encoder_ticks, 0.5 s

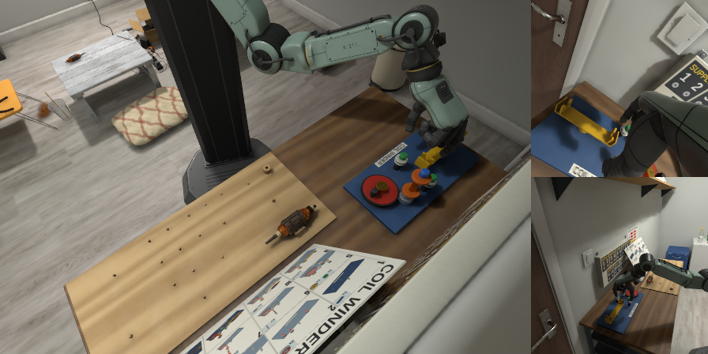R joints -51 30 87 -17 -84 26, 542 498 116, 1 1 -100, 93 37 1, 52, tips 20 9 148, 19 107 150, 8 53 90, -13 49 80. Torso joints 697. Base. Camera 902 35 673, -54 9 -84, 23 97 -5
1469,2393,3039,1849,1095,2343,52,20,9,148,19,107,150,8,53,90,-13,49,80,697,0,0,2048

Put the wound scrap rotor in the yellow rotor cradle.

1580,2275,3233,1919,1041,2224,28,22,25,128,21,91,137,8,53,90,-13,49,79,697,0,0,2048
